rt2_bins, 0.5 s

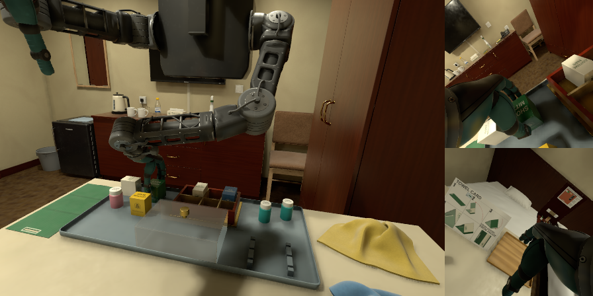R 629 -92 1212, 0 0 -100, 100 0 0, 96, tips 15 -12 123, 21 106 124, 4 106 125, -13 107 122. L 247 -105 862, -2 -1 -100, 100 -2 -2, 65, tips 15 -7 124, 24 -87 126, 6 -87 126, -10 -40 66. Camera 862 239 1204, -94 -18 -30, -20 98 4

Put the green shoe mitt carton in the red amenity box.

0 128 128 128 128 128 128 0 128 128 128 128 128 128 128 128 128 128 128 128 128 128 128 128 128 128 123 128 121 128 128 133 128 128 136 128 128 128 128
